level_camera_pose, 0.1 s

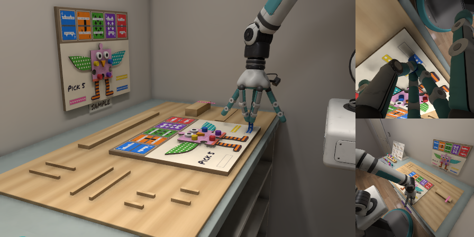R 231 271 1000, -7 99 -16, -41 -17 -89, 0, tips 0 -8 146, 95 -31 143, 5 4 150, -6 4 149, -97 -32 142. Base. Camera 336, 0 27 96, 100 0 0
R558568500493599484459483411000t500500500i500500500m500500500r500500500l500500500 B500500500

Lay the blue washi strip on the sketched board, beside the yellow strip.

Rt500508496i505498497m491492494r508493494l498499498
